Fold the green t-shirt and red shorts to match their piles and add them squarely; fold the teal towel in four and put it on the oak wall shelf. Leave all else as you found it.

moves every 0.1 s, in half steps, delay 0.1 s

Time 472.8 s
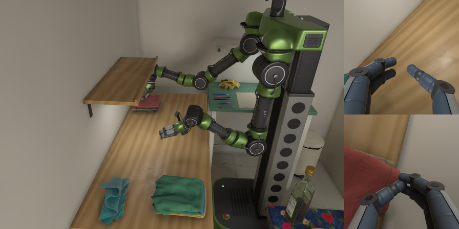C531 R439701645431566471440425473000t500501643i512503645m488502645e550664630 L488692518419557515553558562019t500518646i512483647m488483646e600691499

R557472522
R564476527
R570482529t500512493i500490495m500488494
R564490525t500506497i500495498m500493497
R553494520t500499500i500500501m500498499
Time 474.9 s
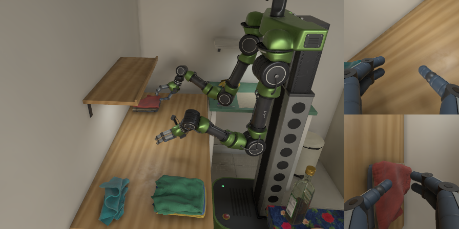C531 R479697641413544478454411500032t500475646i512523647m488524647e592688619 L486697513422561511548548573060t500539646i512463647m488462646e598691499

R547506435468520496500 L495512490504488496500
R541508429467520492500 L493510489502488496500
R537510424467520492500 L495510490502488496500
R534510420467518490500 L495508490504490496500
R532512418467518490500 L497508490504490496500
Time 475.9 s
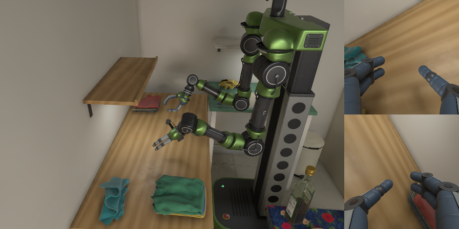C531 R492701609413545483453429552031t500476645i512523647m488523647e612691610 L483701509425566502539541583060t500539646i512462647m488462646e597691499

R521510433469520484500 L498510494502490498500
R519510437469518482500 L496510494502490498500
R518510439471518480500 L496510494502488498500
R516510441471518480500 L498510494502488498500
R516510443471518480500 L498510496502488498500
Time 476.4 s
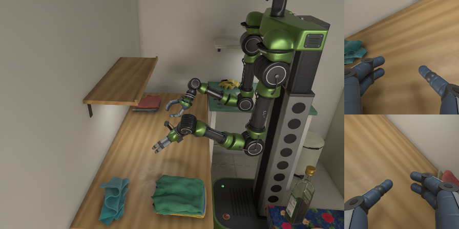C531 R496704596417553485454448572031t500476645i512523647m488523647e616691609 L482704507426568498533539586060t500539646i512462647m488462646e597691499

R516508445471518482500 L498510496502490498500
R514510447471518480500 L498510496502490498500
R512510449471518480500 L498510496502490498500
R509510455475516482500 L498510496502490498500
R507506464479514486500 L500508496502492498500
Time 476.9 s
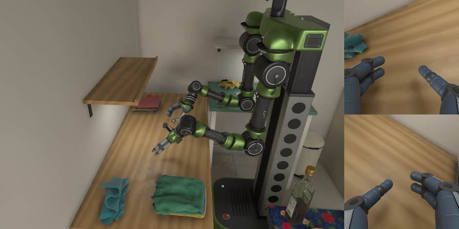C531 R498706585423561484459470586031t500476645i512523647m488523647e617691609 L481706507428569493527537589060t500539646i512462647m488462646e598691499

R506504476487508491500 L500504498500494498500
R503500488492504495500
hold
hold
hold
hold
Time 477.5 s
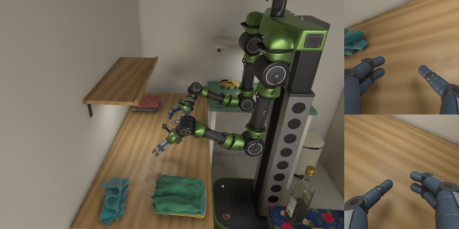C531 R499707582424563483461477589031t500476645i512523647m488523647e617691610 L481707506429570491525537590060t500539646i512462647m488462646e598691499

hold
R502500502
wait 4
R502490500e498494500 L502492500e500494500
R502478500e498480500 L502478500e500480500
R502460500e498462500 L502460500e500462500
R502444500e498450500 L502442500e498450500
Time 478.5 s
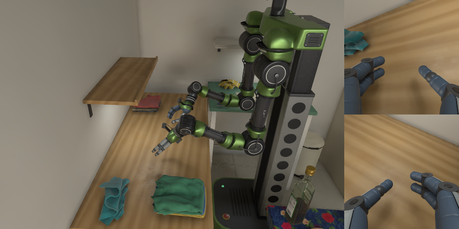C531 R499704582425563483461477589031t500476645i512523647m488523647e617688610 L481704506429570491525537590060t500539646i512462647m488462646e597688499

R502432500e496446500 L502432500e496444500
R502432500e494444500 L502432500e496444500
R502438500e496444500 L502438500e498444500
R502442500e498444500 L502442500e500444500
R502444500e500444500 L502444500e500444500
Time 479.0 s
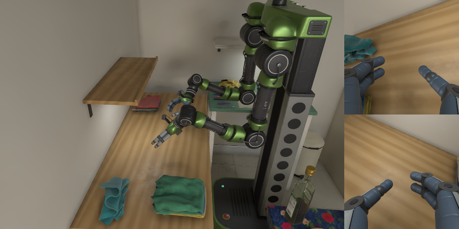C531 R499691582425563483461477589031t500476645i512523647m488523647e617677610 L481691506429570491525537590060t500539646i512462647m488462646e597677499

R502444500e500444500 L502444500e500444500
R502444500e500444500 L502444500e500444500
R502444500e498444500 L502444500e500444500
R502448500e500444500 L502448500e502444500
R502460500e502448500 L502460500e504448500
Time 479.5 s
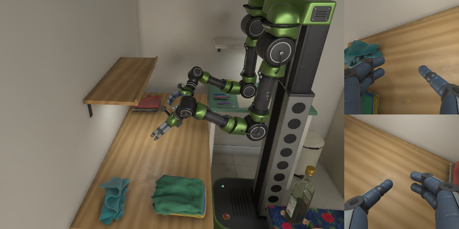C531 R499679582424563483461477589031t500476645i512523647m488523647e617665610 L481679506429570491525537590060t500539646i512462647m488462646e597665499

Re502464500 Le504466500
hold
hold
hold
B500501500
B500508500
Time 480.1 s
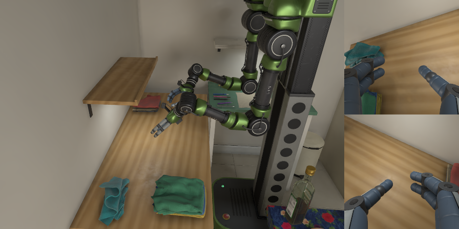C531 R499677582425563483461477589031t500476645i512523647m488523647e617661609 L481677506429570491525537590060t500539646i512462647m488462646e598661499

B500521500
B500537500
L501500488 B500549500
B500557501
L501500492502500500500 B500559501
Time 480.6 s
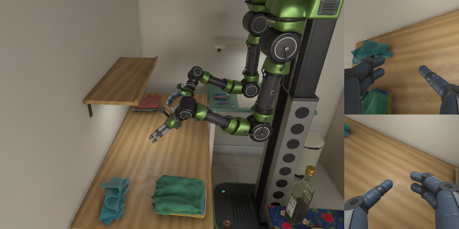C531 R497677563425563483461477589031t500476645i512523647m488523647e615661591 L479677487429570491525537590060t500539646i512462647m488462646e596661480

B500555500
B500546500
R503498510498500500500 B500534500
B500519500
hold
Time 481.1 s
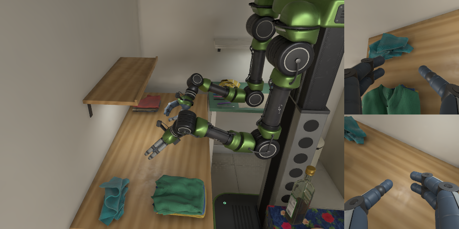C531 R495677541425564483461477589031t500476645i512523647m488523647e613661569 L477677465429570492525536590060t500539646i512462647m488462646e594661459

hold
hold
hold
hold
hold
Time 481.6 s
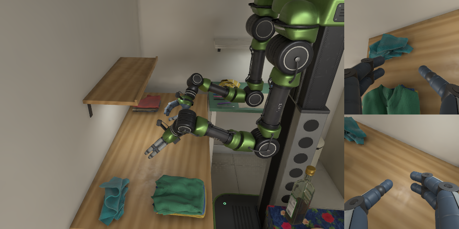C531 R495677543425563483461478589031t500476645i512523647m488523647e613661570 L477677467429570491525537590060t500539646i512462647m488462646e594661459

hold
L502498500
hold
hold
hold
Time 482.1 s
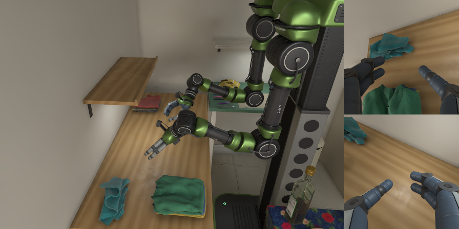C531 R495677542425563483461478589031t500476645i512523647m488523647e613661569 L477677466429570491525537590060t500539646i512462647m488462646e594661459

hold
L491500489504498500500t500504500i500495500m500496500
L477500480506494498500t500512500i500487500m500487500
L458500469510492499500t500514500i500485500m500485500
L447500462512488499500
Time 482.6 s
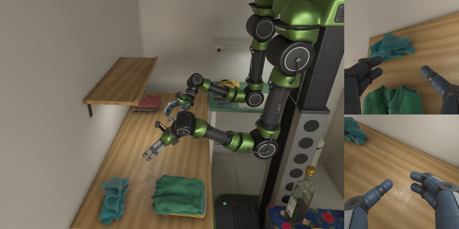C531 R495677542425563483461478589031t500476645i512523647m488523647e613661569 L473677463429570492522533592083t500551646i512450647m488450647e591661459

L441500456514488499500
L439500454514486499500m500498500
L439500452514486499500
L439500452514486499500
L439500452516488497500
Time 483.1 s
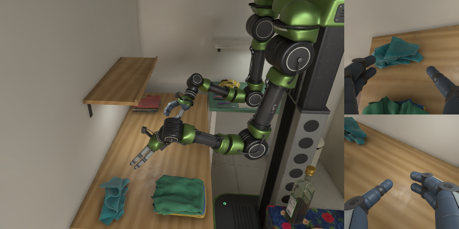C531 R495677542425563483461478589031t500476645i512523647m488523647e613661569 L461678454431572492514524596090t500554646i512447647m488447647e579659456

L441500454516488497500
L451500460512490499500
L464500471508492501500
L479500482504494500500
L492498493
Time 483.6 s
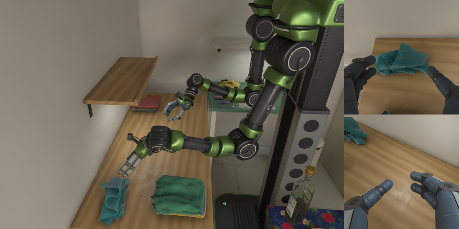C531 R495677542425563483461478589031t500476645i512523647m488523647e613661569 L451678446432573494508516598090t500554646i512447647m488447647e569656452

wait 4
L502498502
hold
hold
R495498486496504500500 L498492500504504502500t500493500i500508500m500508500
R486496467492510497500 L492488497508506503500t500489500i500512500m500512500
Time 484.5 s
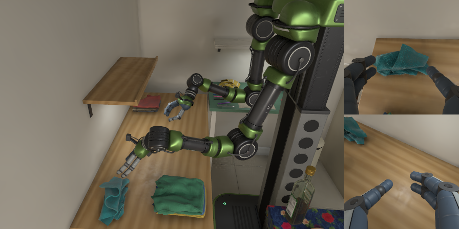C531 R495677542425563483461478589031t500476645i512523647m488523647e613661569 L451678446432573494507515599090t500554646i512447647m488447647e569656452

R476494444486516495500 L486480493512510505500t500489500i500512500m500512500
R469492430484520493500 L483478491514512505500t500489500i500512500m500512500
R466492421482522493500 L481476489516514505500t500489500i500512500m500512500
R464492417480522493500 L479474490518516505500t500488500i500512500m500512500
R464492417480522495500 L481472489518516505500t500488500i500512500m500512500
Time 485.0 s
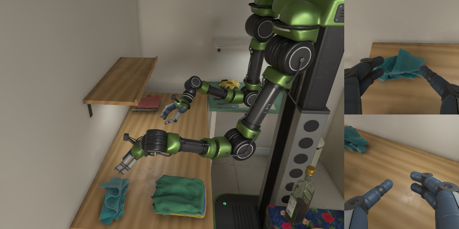C531 R489676530425565486472488595031t500476645i512523647m488523647e607661569 L447675445430571505515507599055t500537646i512465647m488465647e564654448

R464492417480522495500 L481472491518516507500t500496499i500503500m500503500
R466492419480522495500 L481472491516516507500t500488497i500509498m500509498
R464490419478522492500 L481472491516514507500t500497499i500502499m500502499
R464490419478522492500 L481472491516514505500t500489497i500509498m500508498
R464492419480522493500 L479472490518514505500t500501501i500501501m500501501
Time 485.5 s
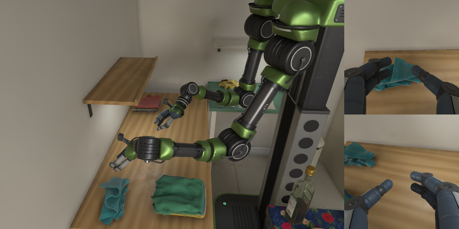C531 R481675513427567489487503599031t500476645i512523647m488523647e597660565 L443669443429567521525496597032t500524644i512475646m488475646e557650443

R464492419480522495500 L479472490518516505500t500495500i500504500m500504500
R466492421480522495500 L481474491518516507500t500504502i500498501m500498501
R471492434482520495500 L484476493514512505500m500499501
R479492450486514497500 L490480495510508505500
R490494471492508497500 L496486498506506502500
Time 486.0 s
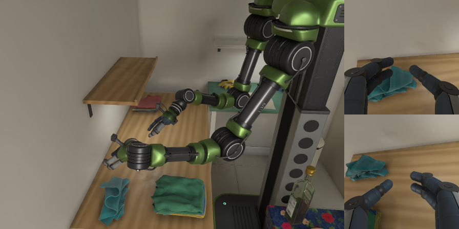C531 R473674497428569491503516599031t500476645i512523647m488523647e588658558 L438664442429561536535486592030t500524645i512477646m488477646e550645439

L500492500
hold
hold
hold
R502500502
R502506502e498506500 L502506502e498506500
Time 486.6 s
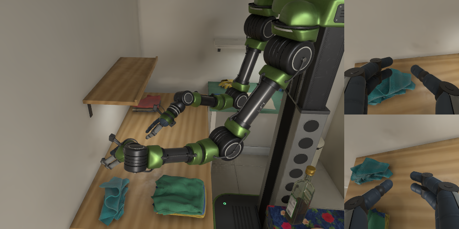C531 R472673494429569491506518598031t500476645i512523647m488523647e587658557 L438663441430559539537485591032t500525646i512476646m488476647e549644438

R502518502e498520500 L502518502e498520500
R502536502e498538500 L502536502e498536500
R502552502e498550500 L502552502e498548500
R502566502e500554500 L502564502e500554500
R502564502e500554500 L502562502e500554500
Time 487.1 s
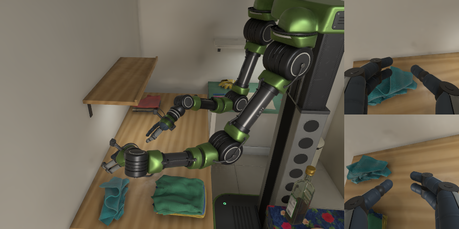C531 R472683494429570491506518598031t500476645i512523647m488523647e587665557 L438673441430559539537485591032t500525646i512476646m488476647e549651438

R502558502e500554500 L502558502e500554500
R502552502e498554500 L502552502e498554500
R504554502e498556500 L504552502e498554500
R502552502e498554500 L504552502e498554500
R502552500e498554500 L502552500e498554500
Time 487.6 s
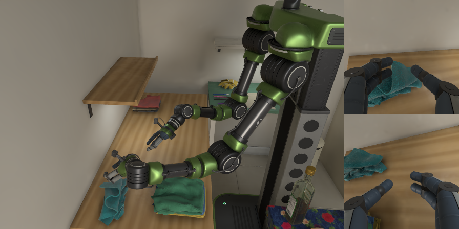C531 R472693495429569491506518598031t500476645i512523647m488523647e587676557 L438683441430559539537485591032t500525646i512476646m488476647e550663438

R502552500e498554498 L502552500e498554500
R502554500e498556500 L502552500e498554500
R502550502e498556500 L502548502e498554500
R502540502e496554498 L502538502e496554500
R502524502e496538498 L502524502e496538500
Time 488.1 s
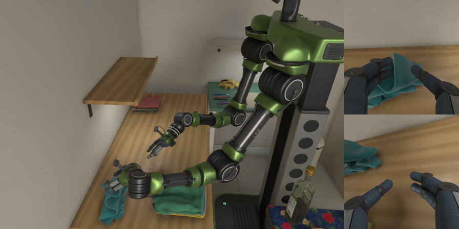C531 R472704494429569491506518598031t500476645i512523647m488523647e587688557 L438694441430559539537485592032t500525646i512476646m488476647e550674438

hold
hold
hold
R492500493504504498500
R481502485508508495500
R466502473513512491500
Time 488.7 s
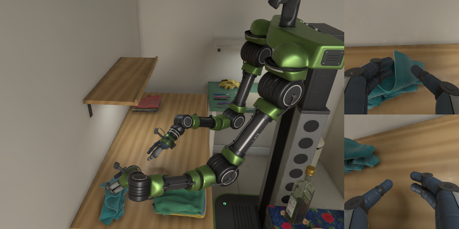C531 R471706494429570493507517598031t500476645i512523647m488523647e585690556 L438696441429559539537485591032t500525646i512476646m488476647e549677438

R456502467515516487500
R451502462517518485500
R449500460517518483500
R449500462519518483500
R447500462519518485500
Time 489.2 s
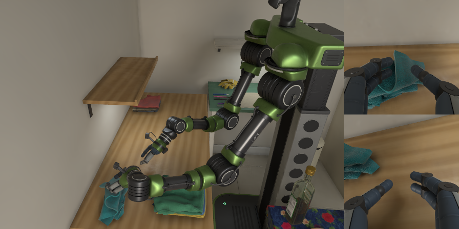C531 R461707486437577511520503598031t500476645i512523647m488523647e571682544 L438696441430559539537485592032t500525646i512476646m488476647e549677438

R447500462519518485500
R449500462517518485500
R458500467515514487500
R470500476511512491500
R485498487506506494500
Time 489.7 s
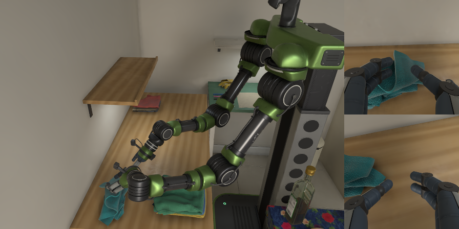C531 R451708479447581527531488594031t500476645i512523647m488523647e556668531 L438696441430559539537485592032t500525646i512476646m488476647e549677438

hold
R500496500
hold
hold
hold
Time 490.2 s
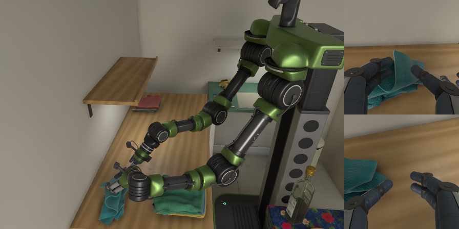C531 R450707479449581529532487594031t500476645i512523647m488523647e554665530 L438696441430559539537485591032t500525646i512476646m488476647e549677438

R500500500 L494498502500500498500
R498502498 L486496503500502494500
R496506496 L476498504503504490500
R492506493 L468498506503506488500
R492508493 L466504506503506486500
R492508493 L466504506503506484500
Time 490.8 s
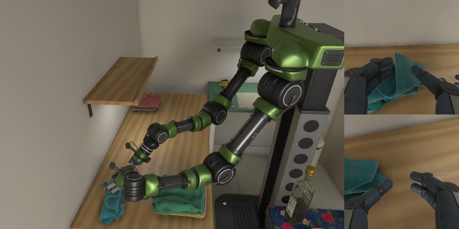C531 R448709478449581529532487594031t500476645i512523647m488523647e553664529 L433696442434563541539481590032t500525646i512476646m488476647e542671436

R494508494 L470506504503506484500
R494508494 L472506504503506484500
R494508494 L476508504503506486500
R492508493 L480508505503506486500
R494510494 L486510503503506488500
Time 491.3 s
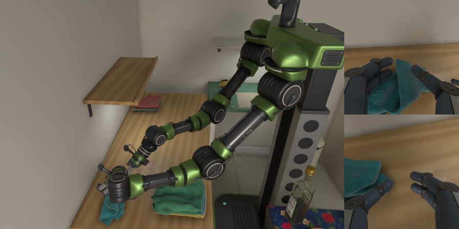C531 R447711476449581529532487594031t500476645i512523647m488523647e551661527 L427698442443568546540475588032t500525646i512476646m488476647e532660433

R494510494 L490510503501504490500
R494508494 L492514505500502494500
R494508494 L493518508
R496510496 L495524510500500498500
R496510496 L497528510
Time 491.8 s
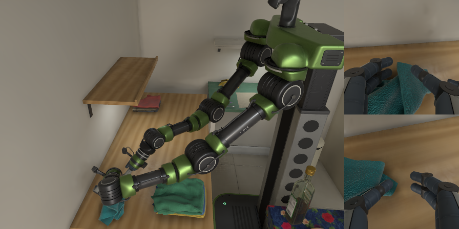C531 R445713474449581529532487594031t500476645i512523647m488523647e549658525 L424702443448571548541471587032t500525646i512476646m488476647e526653432

R498508496 L499524508
R498506496 L501518508
L504510506
hold
hold
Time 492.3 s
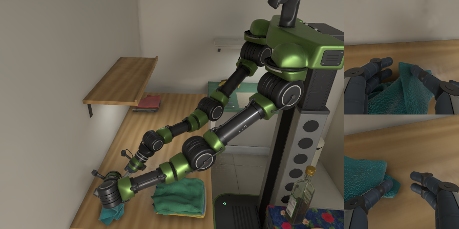C531 R444715473449581529532487594031t500476645i512523647m488523647e548656524 L423707444448571548541471587032t500525646i512476646m488476647e524650432

hold
hold
hold
R504496504 L506494502
L508494503
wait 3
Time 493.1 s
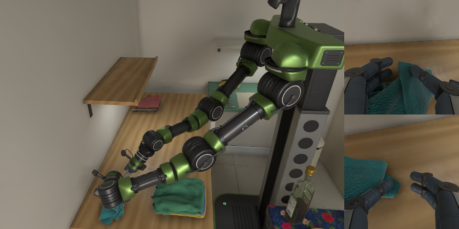C531 R444715473449581529532487594031t500476645i512523647m488523647e548656525 L424706444448571548541471587032t500525646i512476646m488476647e525651432

hold
L508500505t500495500i500504500m500506500
L512502505
L514504505t500495500i500504500m500506500
L514502505t500495500i500504500m500506500
L512500505t500495500i500504500m500506500
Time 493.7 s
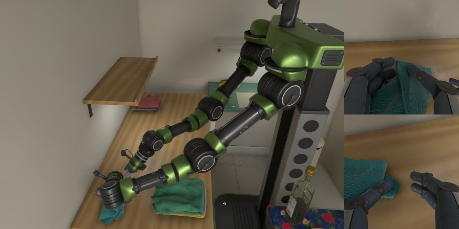C531 R444715473449581529532487594031t500476645i512523647m488523647e548656525 L425707445448571548541471587021t500519646i512481646m488483647e527654432

Lt500495500i500504500m500506500
L508498507t500495500i500505500m500506500
Lt500495500m500506500
L506498506t500495500i500505500m500506499
L504498506t500495500i500505500m500506499
